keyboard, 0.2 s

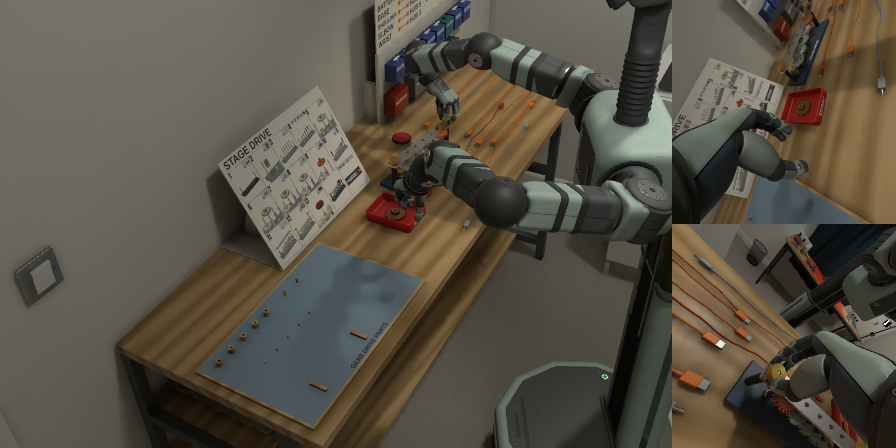R 244 1104 1877, 1 100 1, 72 0 -69, 15, tips 9 24 104, 21 51 105, 3 53 105, -9 36 47. L 107 1064 1399, 0 100 0, 37 0 -93, 40, tips 13 -13 105, 20 -65 105, 6 -66 106, -9 -34 55. Base. Camera 1203, -4 62 79, 100 7 0

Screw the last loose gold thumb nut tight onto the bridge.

R> e14 x15 thumb 1 1 0
